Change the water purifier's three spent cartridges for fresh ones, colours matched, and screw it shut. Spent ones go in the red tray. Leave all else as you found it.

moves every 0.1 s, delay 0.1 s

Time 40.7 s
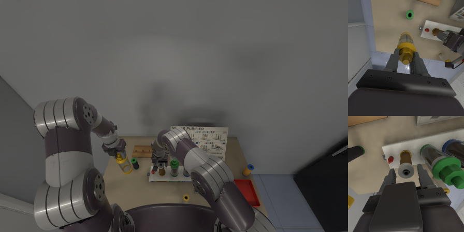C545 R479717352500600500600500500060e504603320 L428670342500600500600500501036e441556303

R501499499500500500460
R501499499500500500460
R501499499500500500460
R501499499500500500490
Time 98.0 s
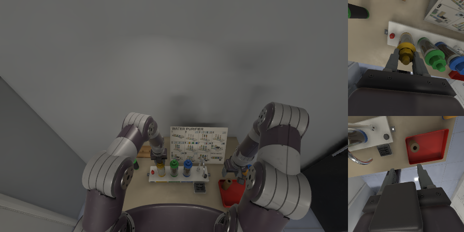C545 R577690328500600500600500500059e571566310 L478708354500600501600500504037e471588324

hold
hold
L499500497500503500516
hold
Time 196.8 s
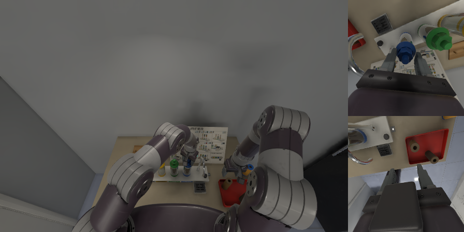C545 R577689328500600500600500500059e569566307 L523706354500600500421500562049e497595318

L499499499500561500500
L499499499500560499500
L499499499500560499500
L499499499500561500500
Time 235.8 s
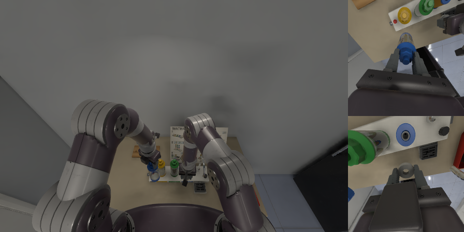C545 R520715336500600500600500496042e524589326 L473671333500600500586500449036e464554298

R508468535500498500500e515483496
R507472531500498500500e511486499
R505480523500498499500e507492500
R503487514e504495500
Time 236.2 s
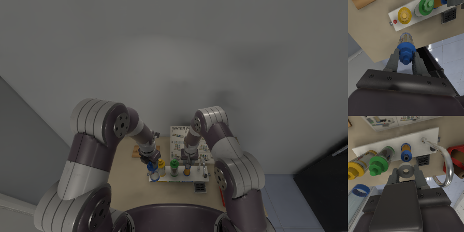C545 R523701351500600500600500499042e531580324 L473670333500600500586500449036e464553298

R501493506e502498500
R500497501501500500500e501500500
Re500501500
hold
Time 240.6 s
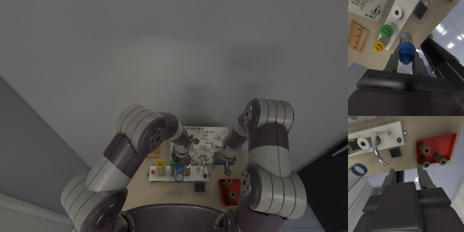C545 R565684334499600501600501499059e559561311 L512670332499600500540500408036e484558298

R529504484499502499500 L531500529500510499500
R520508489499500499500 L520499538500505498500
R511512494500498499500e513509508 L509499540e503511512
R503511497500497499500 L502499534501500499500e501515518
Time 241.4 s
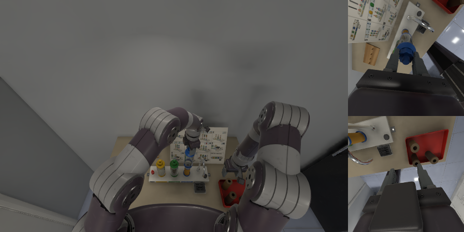C545 R577690327500600500600500500059e570565310 L524671354500600500529500404036e492571309

hold
hold
hold
L498499500
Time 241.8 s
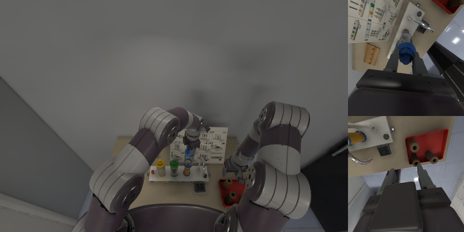C545 R577689328500600500600500500059e570565311 L524671354500600500529500404036e492571310

R498499499 L497499500
R498499499 L497499499
hold
hold
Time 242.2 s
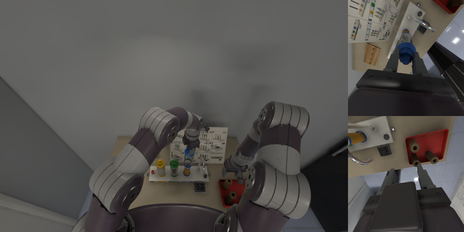C545 R577689328500600500600500500059e570565311 L523671354500600500529500404036e491571310

hold
L499507499
L500517499
L500527499
L499532499
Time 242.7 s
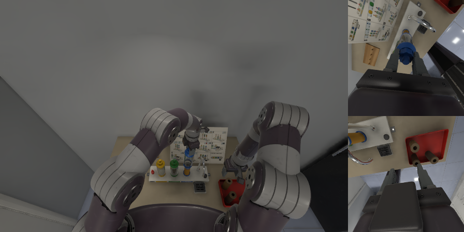C545 R577689328500600500600500500059e570565311 L524675354500600500529500404036e492573311

L498535498
L498536498
L499535499
L499533499
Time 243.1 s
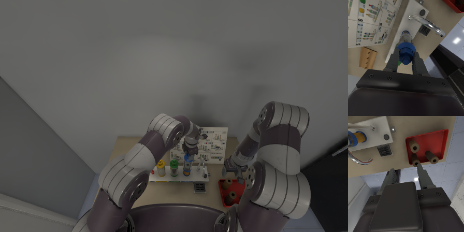C545 R577689328500600500600500500059e570565311 L524689354500600499529500404036e495583315

L499527498
L498520498
L498513499
L498509499
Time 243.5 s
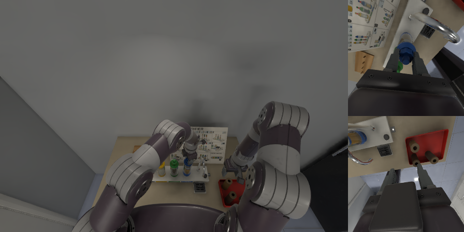C545 R577689328500600500600500500059e570565311 L524702354500600500529500404036e497592317

L499507499
L499506499
L499504499
hold
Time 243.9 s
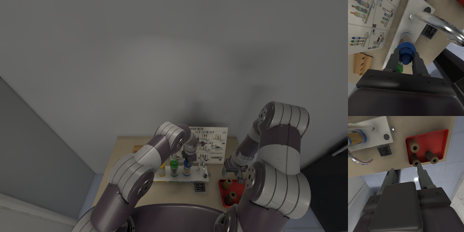C545 R577689328500600500600500500059e570565311 L524706354500600500529500404037e498595318

hold
hold
hold
L499501500500504500500
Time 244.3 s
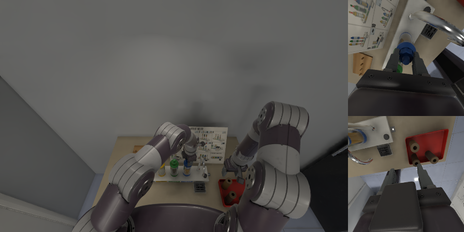C545 R577689328500600500600500500059e570565312 L524706355500600500529500404036e498595319

L499501500500524500500
L499501500500547499500
L499501500500559499500
L499501501500561499500
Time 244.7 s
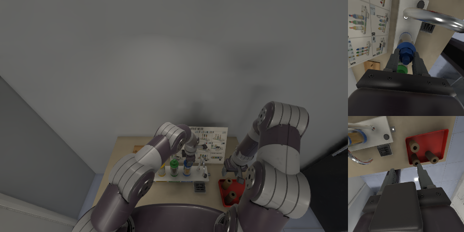C545 R577689328500600500600500500059e570565311 L524706355500600500495500400036e498595319

L499501501500561499500
L499501501500561499500
L499501501499561499500
L499501501499561499500
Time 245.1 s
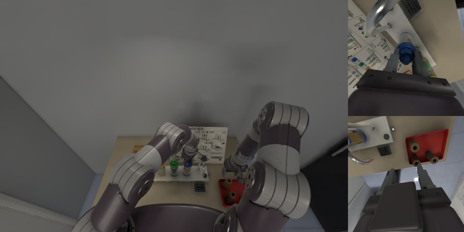C545 R577689328500600500600500500059e570565312 L524706355499600500419500442036e498595319

L499501501499561499500
L499500501499561499500
L500500501499561499500
L500500501499561499500
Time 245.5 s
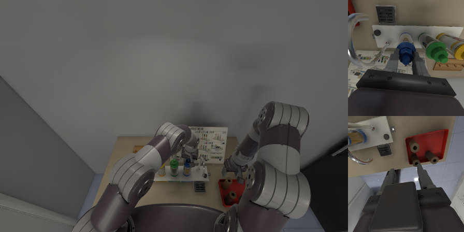C545 R577689328500600500600500500059e570565312 L524706354499600500404499527036e498595319

L500500501499561498500
L500500501499561498500
L500500501499562498500
L500500501499561498500
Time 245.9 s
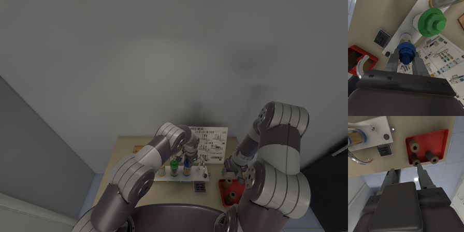C545 R577689328500600500600500500059e570565311 L524706355499600501461499592036e498595319

L500500501499561499500
L500500500499561499500
L500500500498561499500
L500500500498562499500
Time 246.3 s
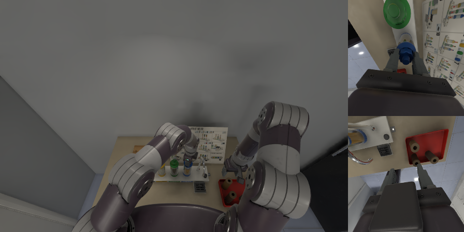C545 R577689328500600500600500500059e570565311 L524706355499600501548499588036e498595318

L500500500499561499500
L500500500499561500500
L500500500499561500500
L499500500499557500500
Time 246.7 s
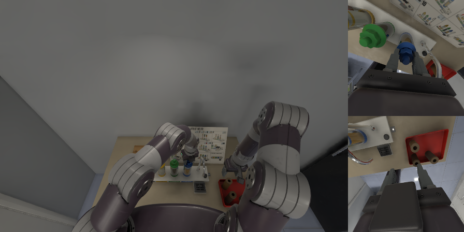C545 R577689328500600500600500500059e570565311 L524706355500600501598500517036e498595318

L499499500499536500500
L499499500499514500500
hold
hold
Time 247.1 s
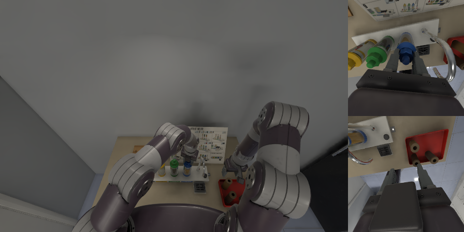C545 R577689328500600500600500500059e570565311 L524706355500600501593500464036e498595318

L499500500500500500512
hold
hold
hold
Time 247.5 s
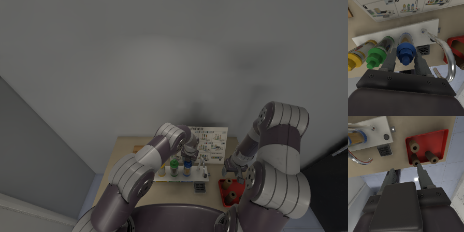C545 R577689328500600500600500500059e570565311 L524707355500600501593500463048e498596318

L499498498500496500500
L499498498500475500500
L499499498500453500500
L499499499500442500500
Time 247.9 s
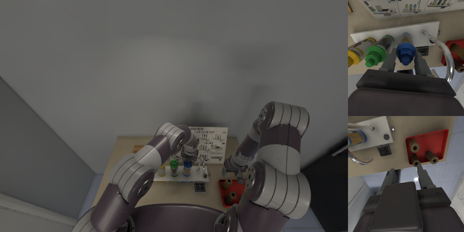C545 R577689328500600500600500500059e570565311 L524706354500600500597500478048e498595318

L499499499500440500500
L498499499500439501500
L498499499500439501500
L499499499500439500500
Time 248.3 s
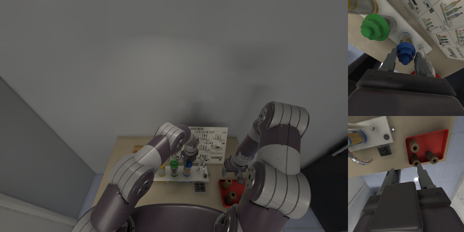C545 R577689328500600500600500500059e570565311 L524706354500600500579500561048e498595318

L499499499500439500500
L499499498500440501500
L499499499500440501500
L499499499500439500500
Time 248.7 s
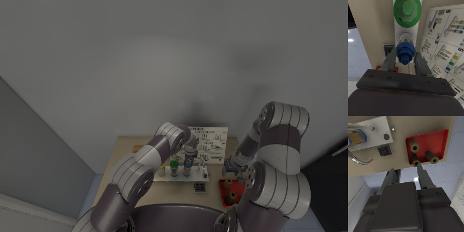C545 R577689328500600500600500500059e570565311 L524706354500600500502500600048e498595318

L499499499500439500500
L498499499500440500500
L498499499500440501500
L499499498500440501500
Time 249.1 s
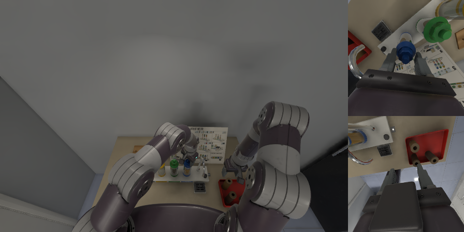C545 R577689328500600500600500500059e570565311 L524706354500600500423500564048e497595318

L500499498500439500500
L499499499500440500500
L498499499500439500500
L498499499500440500500
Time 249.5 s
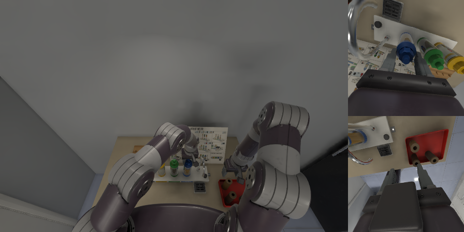C545 R577689328500600500600500500059e570565311 L523706354500600500402500480048e497595318

L499499499500444501500
L499499499500465501500
L499499499501487500460
L499499499501498499460
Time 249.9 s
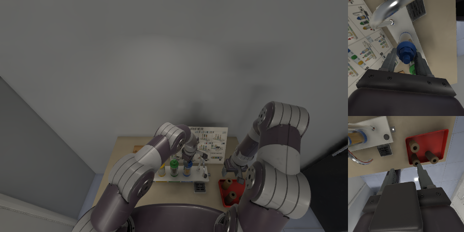C545 R577689328500600500600500500059e570565311 L523706354500600499442499419048e498595318

L499499499500500500462
hold
L499499499500504500500
L500499499500525499500
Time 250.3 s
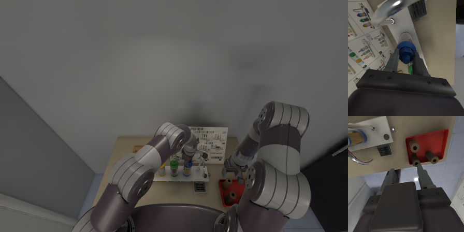C545 R577689328500600500600500500059e570565311 L523706354500600500444500417037e498595318

L500499499500548499500
L499500499500559499500
L499500499500560499500
L499500499500560499500
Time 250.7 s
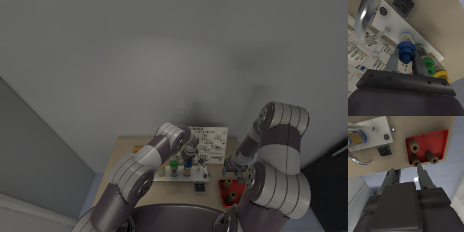C545 R577689328500600500600500500059e570565311 L523706354499600500407500462037e498595318

L499500498499561499500
L498500498499560499500
L498500498499561499500
L498500499499561499500
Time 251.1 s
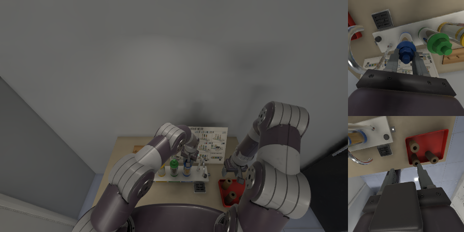C545 R577689328500600500600500500059e570565311 L524706354499600501412499548037e498595318

L497500499499561499500
L497500499498560499500
L497500499498560499500
L497500500498561499500
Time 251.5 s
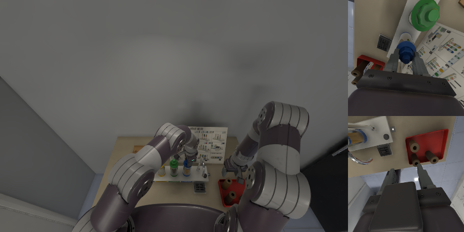C545 R577689328500600500600500500059e570565311 L523706355500600501483498599037e497595318

L497500500498560500500
L497500500499560500500
L497500501499560500500
Re501500499 L497500501499561500500e502500504
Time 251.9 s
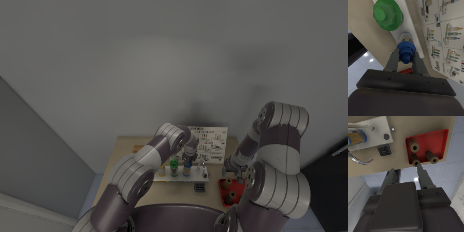C545 R577689328500600500600500500059e570565312 L524707354500600501567499575037e497595319

L497500501499560500500
L498500501499560500500
L498500501500556500500
L498500501500536500500
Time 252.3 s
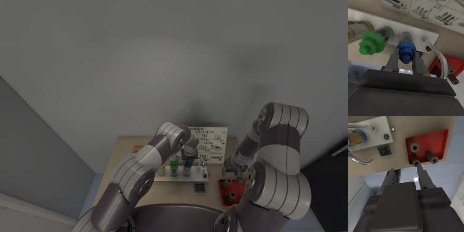C545 R577690328500600500600500500059e570566311 L523707354500600500600500495037e498595319

L499500501500513500500
hold
hold
L499499501500499500512
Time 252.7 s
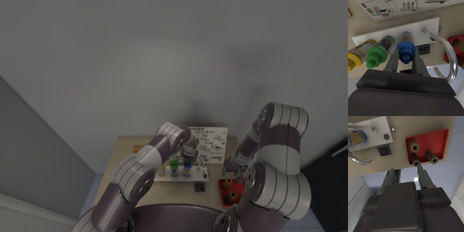C545 R577690328500600500600500500059e570566311 L523707354500600500593500463037e498595319

hold
hold
hold
L499499499500496500500
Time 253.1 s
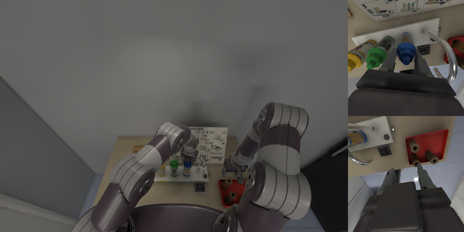C545 R577690328500600500600500500059e570565311 L523707354500600500593500463049e498595319

L499499498500475500500
L499499499500452501500
L499499499500442501500
L499499499500440500500
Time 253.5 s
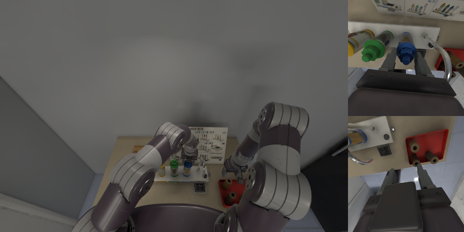C545 R577690328500600500600500500059e570565311 L523707354500600500600500499049e498596319

L499499499500439500500
L498499499500440501500
L498499499500440501500
L499499499500439501500
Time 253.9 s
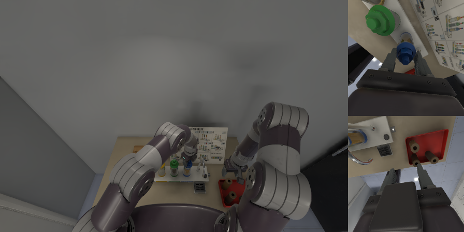C545 R577690328500600500600500500059e570565311 L523707354500600500564500577049e498596319

L499499499500439501500
L499499499500440501500
L499499498500440500500
L499499498500440500500
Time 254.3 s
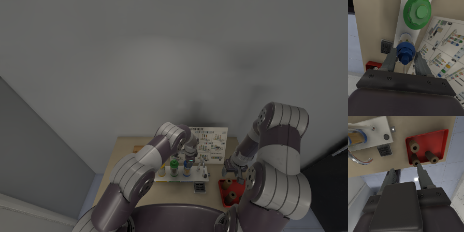C545 R577690328500600500600500500059e570565311 L523707354500600500480500598049e498596319

L499499499500439501500
L499499499500439501500
L499499499500440500500
L499499499500440500500
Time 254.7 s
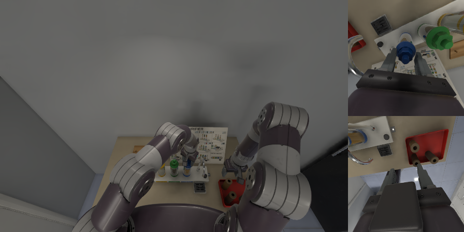C545 R577690328500600500600500500059e570565311 L523707354500600500411500545049e498596319

L499499499500440501500
L499499499500439501500
L499499499501440500500
L499499499501444500500
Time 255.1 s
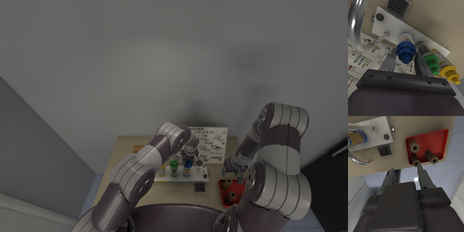C545 R577690328500600500600500500059e570565311 L523707354500600500409500458049e498596319

L499499498500464500500
L499499499500487500460
L499500499500498500460
L499500499500500500460
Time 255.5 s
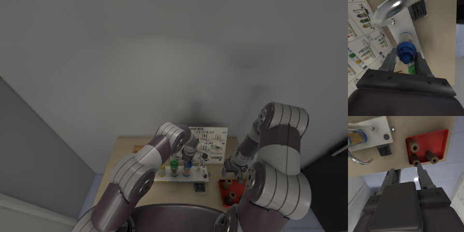C545 R577690328500600500600500500059e570565311 L523707354500600500443500418047e498595319

L499500499500500500490
L499500499500504500490
L499500499500525499490
L499500499500548499500
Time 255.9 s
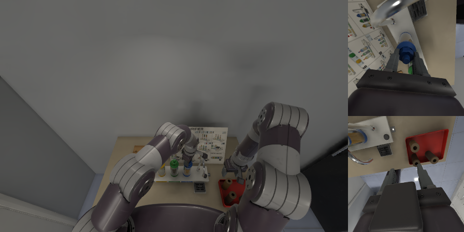C545 R577690328500600500600500500059e570565311 L523707354500600500442500418036e498596319

L499500499500559499500
L499500499500560499500
L499500499500560499500
L499500499500560499500
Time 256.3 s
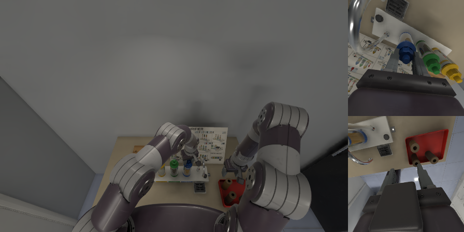C545 R577690328500600500600500500059e570565311 L523707354499600500401499484036e498596319

L498500499499561499500
L498500499499561499500
L498500499499561499500
L498500499499560499500
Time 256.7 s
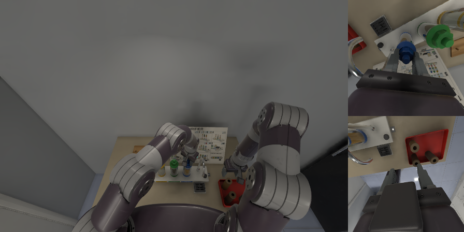C545 R577690328500600500600500500059e570565311 L523707354499600501426499567036e498596319

L498500499498560499500
L497500499498561499500
L497500500498561499500
L497500500498560499500
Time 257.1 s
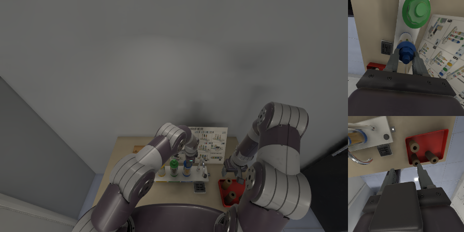C545 R577690328500600500600500500059e570565311 L524707354500600501506499600036e498596319

L497500500498560500500
L497500500499560500500
L497500501499561500500
L498500501499561500500
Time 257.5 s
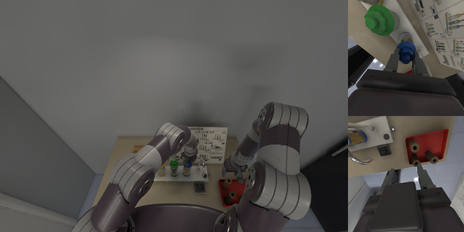C545 R577690328500600500600500500059e570565311 L523707354501600501581499558036e497596319

L498500501499560500500
L498500501500556500500
L498500501500536500500
L499500501500514500500
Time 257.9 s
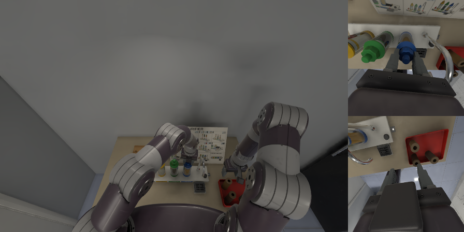C545 R577690328500600500600500500059e570565311 L523708354500600500597500475036e498596319

hold
hold
L499500501500499500513
hold
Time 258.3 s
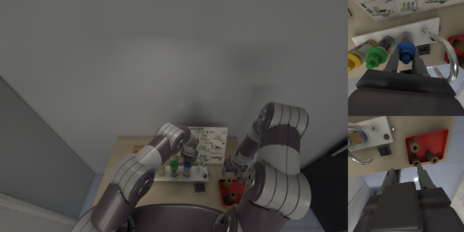C545 R577690328500600500600500500059e570566311 L524708354500600500593500463036e498596319

hold
hold
L499498498500496500500
L499498498500475500500
